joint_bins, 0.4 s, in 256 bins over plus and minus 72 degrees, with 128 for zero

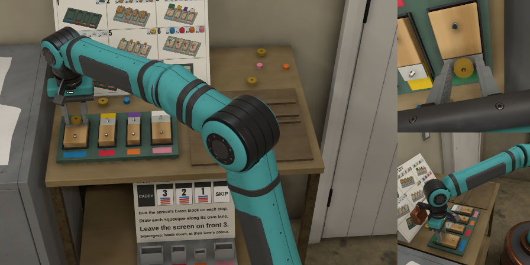R joints -26 13 88 0 78 41, 720 319 51, 0 0 -100, 27 96 0, 34. Camera -591 485 1211, 68 -26 -69, -37 -93 -1

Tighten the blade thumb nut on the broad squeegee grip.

128 128 128 128 128 44 79
